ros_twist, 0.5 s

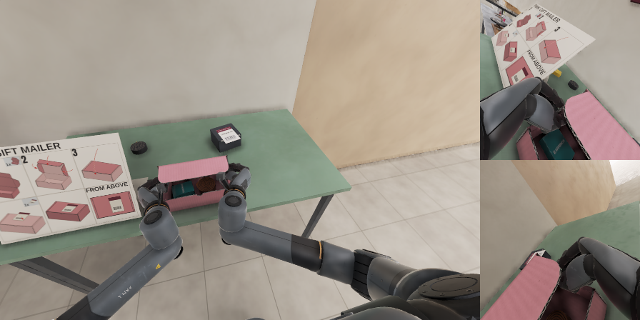R 592 -90 118, 87 35 -35, 34 -94 -9, 0, tips 18 38 123, 24 54 124, 6 56 123, -14 43 56. L 593 142 108, 84 -39 -38, -38 -92 11, 5, tips 18 -36 123, 24 -57 125, 6 -57 125, -14 -43 56. Base. Camera 129 -20 615, 70 -17 -70, -24 -97 0

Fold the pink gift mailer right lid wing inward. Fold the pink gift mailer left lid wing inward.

right_twist: {linear: {x: 0.000, y: 0.000, z: 0.000}, angular: {x: 0.00, y: 0.00, z: 0.00}}
right_gripper: {position: 0.000}
right_thumb: {thumb_x: -0.003, thumb_y: -0.001, thumb_z: 0.000}
right_index: {index_x: 0.000, index_y: 0.000, index_z: 0.000}
right_middle: {middle_x: 0.000, middle_y: 0.000, middle_z: 0.000}
right_ring: {ring_x: 0.000, ring_y: 0.000, ring_z: 0.000}
left_twist: {linear: {x: 0.001, y: -0.001, z: -0.001}, angular: {x: 0.00, y: 0.00, z: 0.00}}
left_gripper: {position: 0.018}
left_thumb: {thumb_x: -0.002, thumb_y: 0.009, thumb_z: 0.000}
left_index: {index_x: 0.001, index_y: -0.014, index_z: -0.001}
left_middle: {middle_x: 0.000, middle_y: -0.014, middle_z: 0.000}
left_ring: {ring_x: 0.000, ring_y: 0.005, ring_z: 0.018}
cmd_vel: {linear: {x: 0.000, y: 0.000}, angular: {z: 0.000}}
